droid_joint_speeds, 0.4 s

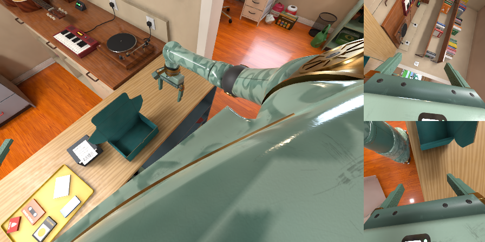R joints 35 28 -31 58 83 -101 -65, 474 -311 1086, -5 22 -97, 98 21 -1, 110. L joints 12 42 -18 92 -66 30 12, 542 262 1309, 77 -63 -8, 15 6 99, 110. Torso joints 686. Base. Head -40 62. Camera 61 -41 1705, 36 -30 -88, -64 -77 0

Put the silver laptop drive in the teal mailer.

[0.00, 0.00, 0.00, 0.00, 0.00, 0.00, 0.00, 0.00, 0.10, 0.11, -0.01, -0.01, -1.18, 0.56, -0.79, 0.00, -0.001, 0.000, 0.000, 0.000, 0.00, 0.00]
